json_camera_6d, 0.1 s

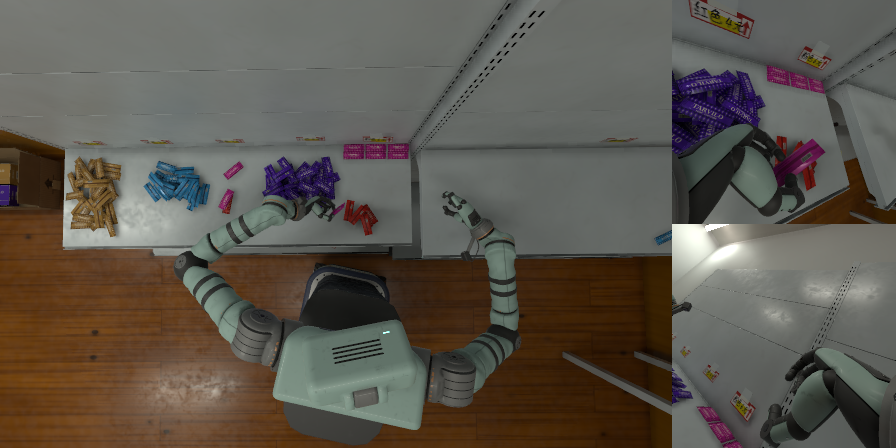R 303 -66 983, -63 -46 63, -28 -62 -73, 22, tips 13 15 90, 13 63 92, 5 36 62. L -3 -33 1077, 87 43 23, -12 65 -75, 12, tips 15 -22 91, 14 -55 92, 5 -38 53. Base. Camera 1174, -1 -4 -100
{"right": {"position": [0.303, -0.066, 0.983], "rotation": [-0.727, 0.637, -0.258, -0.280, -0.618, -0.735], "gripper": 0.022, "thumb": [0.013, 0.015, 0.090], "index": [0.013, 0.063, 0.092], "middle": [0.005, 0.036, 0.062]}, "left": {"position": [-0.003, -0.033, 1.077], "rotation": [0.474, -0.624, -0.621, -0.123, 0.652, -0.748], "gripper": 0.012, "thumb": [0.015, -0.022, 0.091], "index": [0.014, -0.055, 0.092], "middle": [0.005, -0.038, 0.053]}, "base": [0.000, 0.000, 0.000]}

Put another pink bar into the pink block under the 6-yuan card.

{"right": {"position": [0.289, -0.079, 0.978], "rotation": [-0.666, 0.731, -0.148, -0.365, -0.494, -0.789], "gripper": 0.022, "thumb": [0.013, 0.015, 0.090], "index": [0.013, 0.063, 0.091], "middle": [0.005, 0.036, 0.062]}, "left": {"position": [0.026, -0.039, 1.066], "rotation": [0.418, -0.720, -0.554, -0.145, 0.549, -0.823], "gripper": 0.000, "thumb": [0.014, -0.026, 0.088], "index": [0.016, -0.049, 0.089], "middle": [0.005, -0.038, 0.053]}, "base": [0.000, 0.000, 0.000]}
